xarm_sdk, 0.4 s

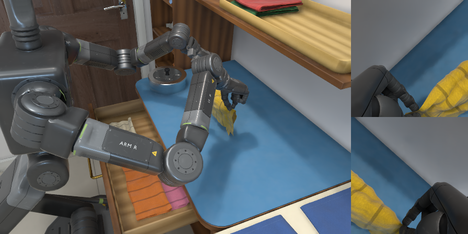R 600 -74 908, 8 1 -100, 99 14 8, 0, tips 15 37 124, 17 51 124, 7 45 63, -11 43 56, -22 42 51. L 606 126 907, 8 -1 -100, -99 13 -8, 0, tips 15 -31 125, 19 -44 123, 7 -45 63, -11 -43 56, -22 -42 51. Base. Camera 183 -765 1470, 23 76 -61, 95 -31 -3
right.set_servo_cartesian([600.0, -74.2, 908.2, 175.6, 0.3, 97.8])
right.set_gripper_position(0)
right.move_thumb(15.3, 36.9, 124.2)
right.move_index(16.8, 51.1, 124.2)
right.move_middle(6.6, 44.9, 63.0)
right.move_ring(-10.6, 42.8, 56.1)
right.move_little(-22.1, 42.2, 51.0)
left.set_servo_cartesian([606.0, 126.1, 907.2, -175.3, -0.1, -97.3])
left.set_gripper_position(0)
left.move_thumb(14.8, -30.8, 124.9)
left.move_index(18.6, -44.5, 123.3)
left.move_middle(6.7, -44.6, 63.0)
left.move_ring(-10.6, -43.2, 55.7)
left.move_little(-21.9, -41.6, 51.0)
base.move(0.0, 0.0, 0.0)

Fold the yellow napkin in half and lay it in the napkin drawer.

right.set_servo_cartesian([592.1, -74.2, 918.5, 175.9, 0.3, 97.9])
right.move_thumb(16.1, 44.3, 122.0)
right.move_index(18.0, 46.2, 122.5)
right.move_middle(6.6, 44.9, 62.8)
right.move_ring(-10.8, 43.0, 56.0)
right.move_little(-21.7, 42.2, 50.8)
left.set_servo_cartesian([596.7, 125.9, 918.0, -175.8, -0.3, -97.3])
left.move_thumb(15.8, -41.4, 122.2)
left.move_index(18.7, -39.4, 121.0)
left.move_middle(6.7, -44.6, 62.9)
left.move_ring(-10.8, -43.4, 55.4)
left.move_little(-21.5, -41.6, 51.0)
